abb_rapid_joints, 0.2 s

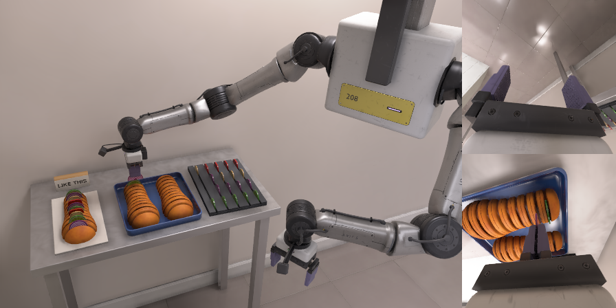R joints 17 49 0 55 46 -84 7, 424 -677 103, 0 0 -100, -54 -84 0, 2. L joints 36 10 -62 87 36 -97 60, 451 -4 107, 0 0 -100, 0 -100 0, 94. Torso joints 561. Camera 1164 311 917, -68 -51 -52, -62 78 4
T_ROB_R: MoveAbsJ [17.5,48.8,0.3,55.1,46.2,-83.8,6.6], vmax, fine, tool0;
T_ROB_R: g_MoveTo 2.0;
T_ROB_L: MoveAbsJ [35.8,9.6,-61.6,87.5,35.6,-97.1,60.0], vmax, fine, tool0;
T_ROB_L: g_MoveTo 94.0;
Set_torso [561.0];

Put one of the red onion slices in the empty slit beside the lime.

T_ROB_R: MoveAbsJ [20.0,48.5,-1.1,51.9,46.0,-82.8,1.9], vmax, fine, tool0;
T_ROB_R: g_MoveTo 4.4;
T_ROB_L: MoveAbsJ [35.8,9.6,-61.6,87.4,35.7,-97.1,59.9], vmax, fine, tool0;
